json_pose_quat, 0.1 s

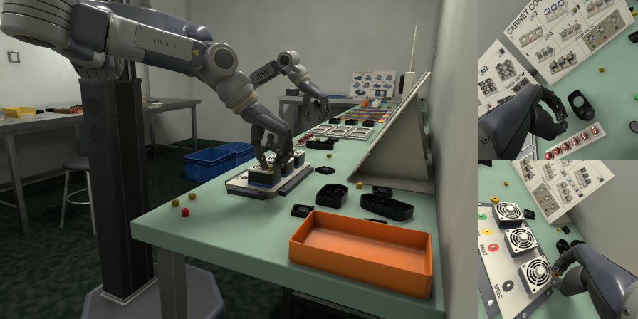R 509 -144 71, 0 -1 -100, 86 51 0, 7, tips 14 36 124, 23 58 126, 6 57 125, -10 43 56, -22 42 51. L 451 407 99, 0 0 -100, -100 0 0, 23, tips 15 -28 124, 24 -66 126, 6 -66 126, -10 -40 66, -21 -39 59. Base. Camera 774 -791 267, -45 85 -26, 88 47 0
{"right": {"position": [0.509, -0.144, 0.071], "rotation": [0.001, 0.495, 0.869, -0.003], "gripper": 0.007, "thumb": [0.014, 0.036, 0.124], "index": [0.023, 0.058, 0.126], "middle": [0.006, 0.057, 0.125], "ring": [-0.010, 0.043, 0.056], "little": [-0.022, 0.042, 0.051]}, "left": {"position": [0.451, 0.407, 0.099], "rotation": [0.002, -0.706, 0.709, 0.000], "gripper": 0.023, "thumb": [0.015, -0.028, 0.124], "index": [0.024, -0.066, 0.126], "middle": [0.006, -0.066, 0.126], "ring": [-0.010, -0.040, 0.066], "little": [-0.021, -0.039, 0.059]}, "base": [0.000, 0.000, 0.000]}

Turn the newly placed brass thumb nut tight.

{"right": {"position": [0.508, -0.144, 0.071], "rotation": [0.000, 0.621, 0.784, -0.004], "gripper": 0.000, "thumb": [0.017, 0.048, 0.120], "index": [0.022, 0.051, 0.123], "middle": [0.006, 0.053, 0.123]}, "left": {"position": [0.452, 0.406, 0.099], "rotation": [0.003, -0.706, 0.709, 0.000], "thumb": [0.016, -0.029, 0.124], "little": [-0.021, -0.039, 0.060]}}
